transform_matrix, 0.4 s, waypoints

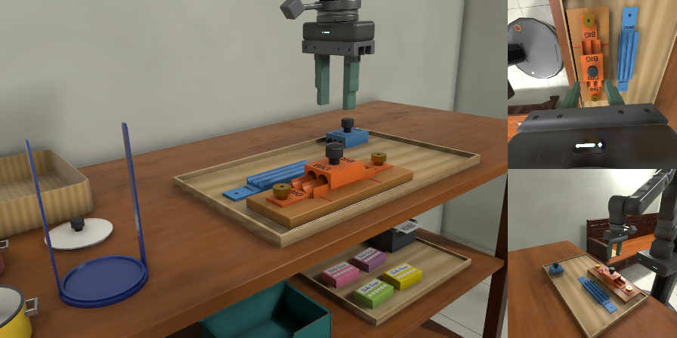R 545 49 178, 0 0 -100, 99 11 0, 46. Camera -15 535 322, 81 -47 -33, -52 -86 -4
matrix: -0.106 0.994 0.004 0.545 0.994 0.106 -0.001 0.049 -0.002 0.004 -1.000 0.178; gripper: 0.046

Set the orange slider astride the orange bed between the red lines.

matrix: -0.106 0.994 0.003 0.545 0.994 0.106 -0.001 0.049 -0.002 0.003 -1.000 0.183
